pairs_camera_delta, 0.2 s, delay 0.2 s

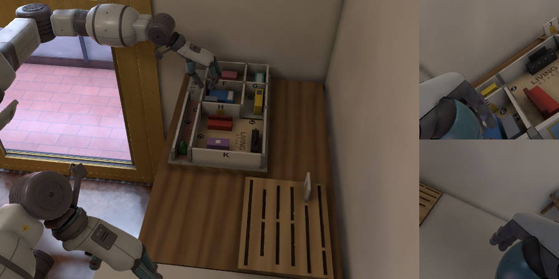R -167 271 858, 0 72 69, 93 26 -27, 119, tips 21 -14 152, 30 130 154, 6 130 155. L -14 -202 1560, 17 71 68, -98 3 21, 16, tips 22 -40 153, 30 -76 155, 6 -77 154. Base. Camera 1042, 0 -72 -70

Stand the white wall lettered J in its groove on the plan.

R: position x=+1 y=+1 z=+0 rotation rx=+0.0 ry=+0.0 rz=+0.0 | L: position x=+58 y=+40 z=-70 rotation rx=+0.0 ry=-0.7 rz=+0.7 grip=+1 thumb thumb_x=+0 thumb_y=+1 thumb_z=+0 index index_x=+0 index_y=-1 index_z=+0 middle middle_x=+0 middle_y=-1 middle_z=+0 | base forward=+0 left=+0 turn_left=+0.0
